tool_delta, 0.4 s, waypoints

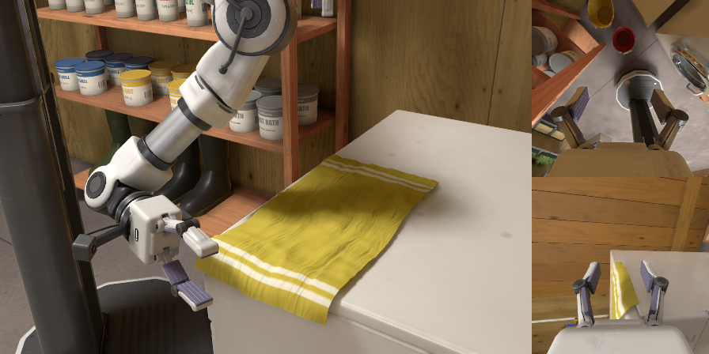R -91 399 550, 63 12 -77, -17 98 2, 65. L 126 266 1431, 0 100 0, 16 0 -99, 96. Camera 1252, -2 44 90, 100 4 0

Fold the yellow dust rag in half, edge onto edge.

R473505519504485512500 L500500500
